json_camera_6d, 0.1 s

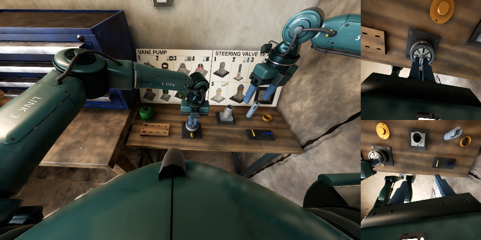R 276 -81 435, -1 64 77, 97 -19 17, 70. L 59 11 565, 0 63 78, 100 3 -3, 10. Base. Head -3 51. Camera 530, 0 -63 -77
{"right": {"position": [0.276, -0.081, 0.435], "rotation": [-0.255, -0.746, 0.615, 0.967, -0.190, 0.171], "gripper": 0.070}, "left": {"position": [0.059, 0.011, 0.565], "rotation": [0.047, -0.776, 0.629, 0.999, 0.034, -0.032], "gripper": 0.010}, "base": [0.000, 0.000, 0.000], "head": [-0.046, 0.887]}

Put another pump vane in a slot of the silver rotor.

{"right": {"position": [0.276, -0.081, 0.435], "rotation": [-0.255, -0.746, 0.615, 0.967, -0.190, 0.171], "gripper": 0.070}, "left": {"position": [0.058, 0.009, 0.563], "rotation": [0.038, -0.776, 0.629, 0.999, 0.027, -0.026], "gripper": 0.017}, "base": [0.000, 0.000, 0.000], "head": [-0.046, 0.886]}
